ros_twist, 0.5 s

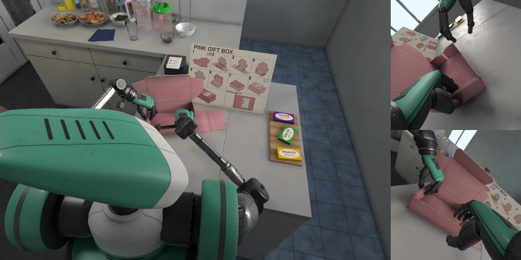R 525 -53 910, 25 6 -97, 95 17 26, 48, tips 15 16 124, 21 78 126, 4 79 125, -13 80 121, -28 82 109. L 615 109 854, 0 0 -100, -17 98 0, 9, tips 15 -32 125, 22 -56 126, 4 -57 126, -13 -58 122, -28 -54 109. Base. Camera -132 -155 1672, 64 3 -76, 7 -100 2

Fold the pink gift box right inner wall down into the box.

right_twist: {linear: {x: 0.024, y: -0.219, z: -0.013}, angular: {x: -0.02, y: -0.03, z: 0.11}}
right_gripper: {position: 0.044}
right_thumb: {thumb_x: 0.000, thumb_y: 0.005, thumb_z: 0.000}
right_index: {index_x: 0.000, index_y: -0.005, index_z: 0.000}
right_middle: {middle_x: -0.001, middle_y: -0.006, middle_z: 0.000}
right_ring: {ring_x: 0.000, ring_y: -0.006, ring_z: 0.000}
right_little: {little_x: 0.000, little_y: -0.004, little_z: 0.000}
left_twist: {linear: {x: 0.001, y: 0.000, z: -0.001}, angular: {x: 0.01, y: 0.00, z: 0.00}}
left_gripper: {position: 0.000}
left_thumb: {thumb_x: 0.007, thumb_y: -0.059, thumb_z: -0.025}
left_index: {index_x: -0.003, index_y: 0.027, index_z: -0.012}
left_middle: {middle_x: 0.002, middle_y: 0.012, middle_z: -0.007}
left_ring: {ring_x: 0.001, ring_y: 0.012, ring_z: -0.003}
left_little: {little_x: 0.000, little_y: 0.000, little_z: 0.000}
cmd_vel: {linear: {x: 0.000, y: 0.000}, angular: {z: 0.000}}
